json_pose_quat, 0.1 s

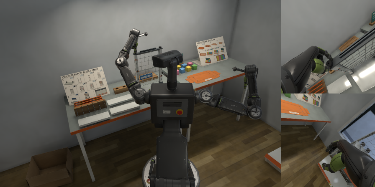R 290 -581 1006, 7 -5 -100, 86 -50 8, 42, tips 15 18 124, 24 75 125, 6 75 125, -10 40 66, -21 39 59. L 596 313 1195, 0 0 -100, -91 -42 0, 3, tips 2 -35 125, 28 -61 126, 6 -44 69, -10 -42 61, -21 -41 56. Base. Camera -1066 41 1798, 84 13 -53, 11 -99 -7
{"right": {"position": [0.290, -0.581, 1.006], "rotation": [0.036, 0.866, 0.498, 0.018], "gripper": 0.042, "thumb": [0.015, 0.018, 0.124], "index": [0.024, 0.075, 0.125], "middle": [0.006, 0.075, 0.125], "ring": [-0.010, 0.040, 0.066], "little": [-0.021, 0.039, 0.059]}, "left": {"position": [0.596, 0.313, 1.195], "rotation": [0.002, -0.843, 0.538, -0.001], "gripper": 0.003, "thumb": [0.002, -0.035, 0.125], "index": [0.028, -0.061, 0.126], "middle": [0.006, -0.044, 0.069], "ring": [-0.010, -0.042, 0.061], "little": [-0.021, -0.041, 0.056]}, "base": [0.000, 0.000, 0.000]}

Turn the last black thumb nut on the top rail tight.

{"right": {"rotation": [0.036, 0.866, 0.498, 0.017], "middle": [0.006, 0.076, 0.125], "little": [-0.021, 0.040, 0.059]}, "left": {"position": [0.596, 0.314, 1.194], "rotation": [0.002, -0.843, 0.538, 0.000], "gripper": 0.005, "thumb": [-0.001, -0.032, 0.124], "index": [0.031, -0.063, 0.125], "middle": [0.006, -0.044, 0.070]}}
